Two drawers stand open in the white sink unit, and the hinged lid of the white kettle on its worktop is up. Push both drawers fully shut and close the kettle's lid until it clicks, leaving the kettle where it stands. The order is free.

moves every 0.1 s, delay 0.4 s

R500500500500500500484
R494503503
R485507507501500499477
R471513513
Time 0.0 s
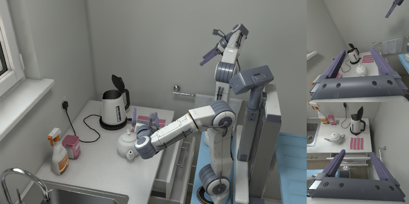C533 R569695651434573519531503595080e584672574 L494700539498507600597525500080e562671491

R459519519502500498484
R449523524503500498500
R444526526504500497484
R442526527504500497500
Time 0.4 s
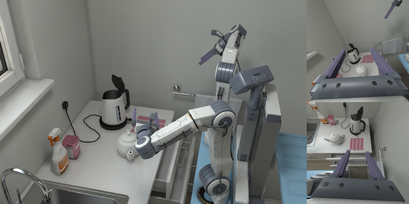C533 R565698653435573520531502595048e584672573 L494700539498507600597525500080e562671491

R442527527503500497483
R442527527503500497500
R442527527503500497500
R442527527503500498500
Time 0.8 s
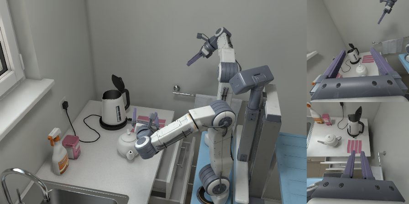C533 R547706661438575522531498595017e587672575 L494700539498507600597525500080e562671491

R441527528503500498500
R441527528503500498500
R441527528503500497500
R442527528503500497500
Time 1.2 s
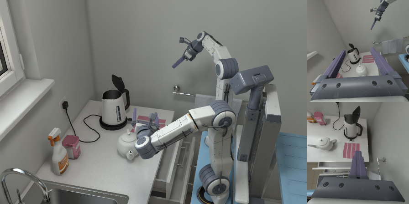C533 R525717672441577524531494595000e586671586 L494700539498507600597525500080e562671491

R442527528503500497500
R442527528503500498500
R441527527503500498500
R441527527503500498500
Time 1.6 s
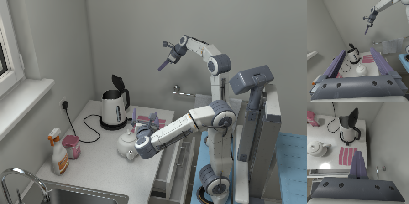C533 R507725681443578526530490595000e578674599 L494700539498507600597525500080e562671491

R441527527503500497500
R443526527503500497500
R445526526502499497500
R452523523502499498500
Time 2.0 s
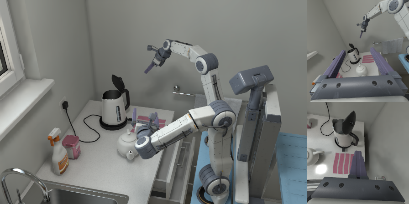C533 R487734690446579528529486595000e564681613 L494700539498507600597525500080e562671491

R461518518
R474511512501500499500
hold
hold
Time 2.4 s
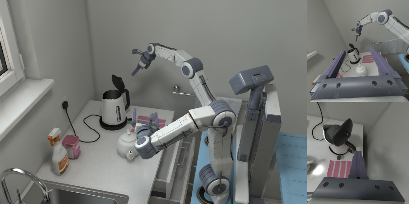C533 R467744700449581529528483595000e549695625 L494700539498507600597525500080e562671491

hold
R500500500
hold
R496500495
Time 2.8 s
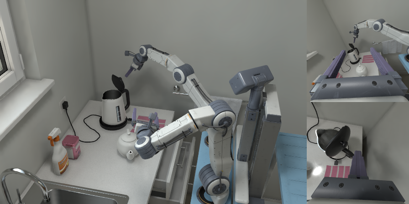C533 R462746703450581530528482594000e543703630 L494700539498507600597525500080e562671491

R489501488
R481501481
R476500477
R474500476
R473500476
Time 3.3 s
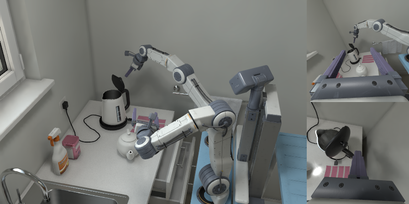C533 R461746702450581530528482594000e542703629 L494700539498507600597525500080e562671491

R472503476
R472505476
R473510477
R475514478
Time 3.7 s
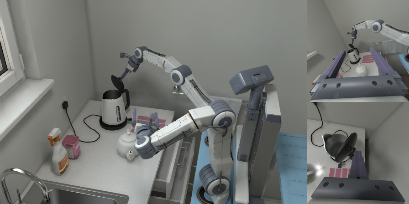C533 R453746694450581530528482594000e538704626 L494700539498507600597525500080e562671491

R477517480
R480519481
R486519485
R492518490
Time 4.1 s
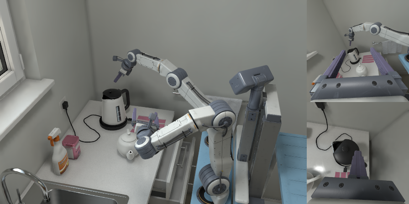C533 R443748686450581530528482594000e532708623 L494700539498507600597525500080e562671491

R497516496
R499515499
R500513499500500500500
hold
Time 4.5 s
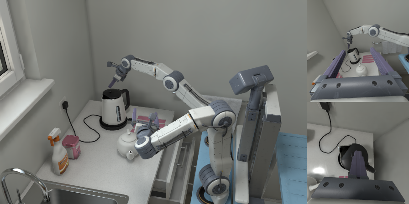C533 R437755680450581530528482594000e529709620 L494700539498507600597525500080e562671491

hold
hold
R500508500
R501499500
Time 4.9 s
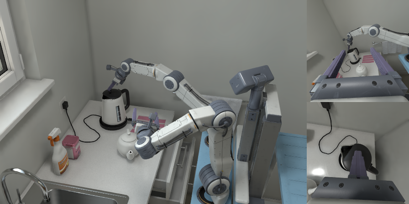C533 R436758680449580531528482594000e530708620 L494700539498507600597525500080e562671491

R503490499
R511483497497503500500
R523480494495506503500
R539487491491510504500
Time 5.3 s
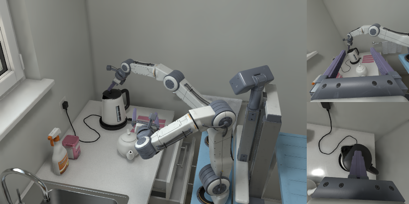C533 R436758680449580531528482594000e530708620 L494700539498507600597525500080e562671491

R551497489488513505500
R560508489485515506500
R563517488484516506500
R564525489484517505500
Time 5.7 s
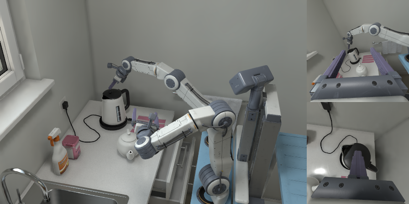C533 R441753679449581530532486594000e535700617 L494700539498507600597525500080e562671491

R563527489484517505500
R563528490484517504500
R563528490484517504500
R563529490484517503500
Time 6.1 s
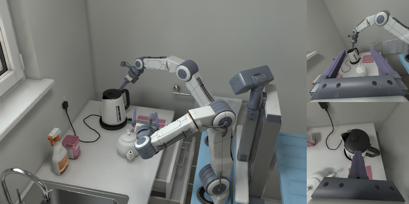C533 R461756675448582525549504587000e551686612 L494700539498507600597525500080e562671491

R562530490484517503500
R561531490485517503500
R560532490485517503500
R560533489485517503500
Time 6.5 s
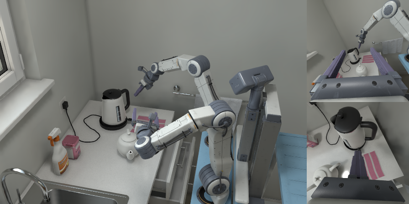C533 R482765671448583520564523573000e562680609 L494700539498507600597525500080e562671491

R559534489484517502500
R558536489484517502500
R557537489484517501500
R555540489484518501500
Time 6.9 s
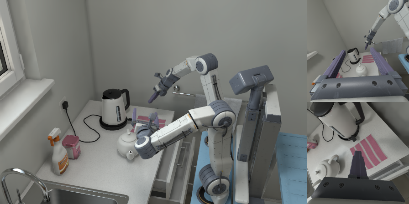C533 R503776667447584516576538553000e570678609 L494700539498507600597525500080e562671491

R554541489485518501500
R552544489485518500500
R550546488485517500500
R547548488485517500500
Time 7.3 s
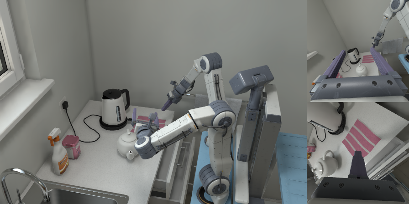C533 R523788663448584511583548528000e575679613 L494700539498507600597525500080e562671491

R546550488485517500500
R544551487486518499500
R541553485486518499500
R535556482487517499500
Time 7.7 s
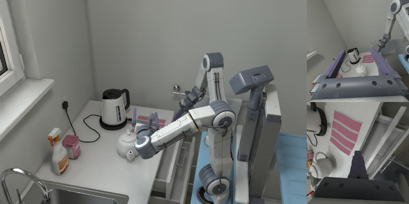C533 R541803659448585506586552501000e580684625 L494700539498507600597525500080e562671491

R528558480488516499500
R520560477490516499500
R513559476491515499500
R505554477492513499500
